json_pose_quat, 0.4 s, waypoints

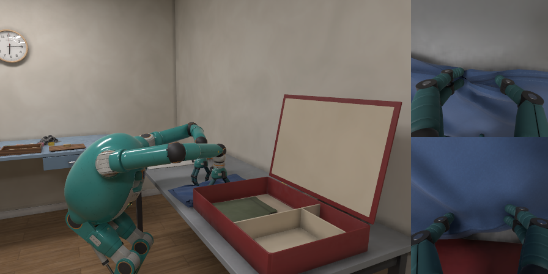R 582 11 19, 1 1 -100, 72 69 1, 90, tips 0 -55 145, 12 53 146, -12 53 147. L 456 170 23, 0 0 -100, 66 75 0, 55, tips 0 37 146, 12 -36 147, -12 -36 147. Base. Camera 778 -1497 608, -17 97 -18, 98 18 0
{"right": {"position": [0.582, 0.011, 0.019], "rotation": [0.001, 0.393, 0.919, 0.004], "gripper": 0.090, "thumb": [0.000, -0.055, 0.145], "index": [0.012, 0.053, 0.146], "middle": [-0.012, 0.053, 0.147]}, "left": {"position": [0.456, 0.170, 0.023], "rotation": [0.001, 0.351, 0.936, 0.002], "gripper": 0.055, "thumb": [0.000, 0.037, 0.146], "index": [0.012, -0.036, 0.147], "middle": [-0.012, -0.036, 0.147]}, "base": [0.000, 0.000, 0.000]}

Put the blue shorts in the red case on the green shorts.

{"right": {"position": [0.581, 0.010, 0.015], "rotation": [0.000, 0.393, 0.920, 0.000], "gripper": 0.091, "thumb": [0.000, -0.054, 0.145], "index": [0.012, 0.054, 0.146], "middle": [-0.012, 0.054, 0.146]}, "left": {"position": [0.456, 0.170, 0.022], "gripper": 0.019, "thumb": [0.000, 0.016, 0.141], "index": [0.012, -0.019, 0.144], "middle": [-0.012, -0.020, 0.144]}, "base": [0.000, 0.001, 0.000]}
